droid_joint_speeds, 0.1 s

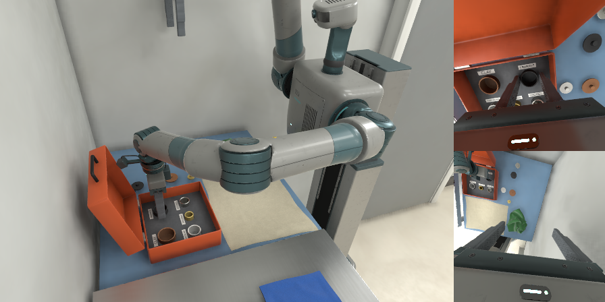R joints 166 -17 146 82 22 95 146, 503 -278 514, 0 0 -100, 9 -100 0, 128. L joints 101 19 -110 87 -79 74 -115, 653 67 40, 0 0 -100, 0 -100 0, 52. Torso joints 656. Base. Camera 673 789 749, -26 -78 -57, -95 31 2

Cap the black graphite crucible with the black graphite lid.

[0.00, 0.00, 0.00, -0.01, 0.00, 0.01, 0.00, 0.00, 0.18, -0.02, 0.01, -0.03, 0.18, 0.10, -0.06, 0.58, -0.002, 0.000, 0.000, 0.00]
